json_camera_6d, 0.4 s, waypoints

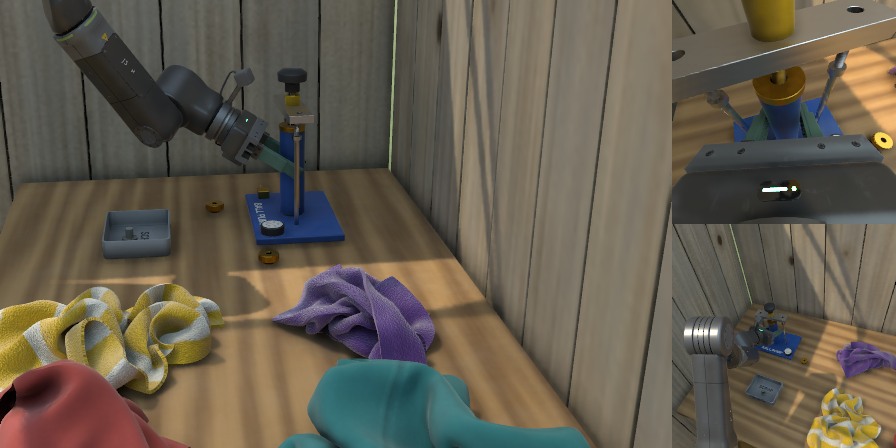R -65 -94 1547, 85 50 14, -6 36 -93, 40. Base. Camera 575, 2 -93 -37
{"arm": {"position": [-0.065, -0.094, 1.547], "rotation": [0.519, -0.786, -0.337, -0.058, 0.361, -0.931], "gripper": 0.040}, "base": [0.000, 0.000, 0.000]}

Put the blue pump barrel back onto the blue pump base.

{"arm": {"position": [-0.063, -0.092, 1.545], "rotation": [0.520, -0.785, -0.337, -0.057, 0.362, -0.930], "gripper": 0.000}, "base": [0.000, 0.000, 0.000]}
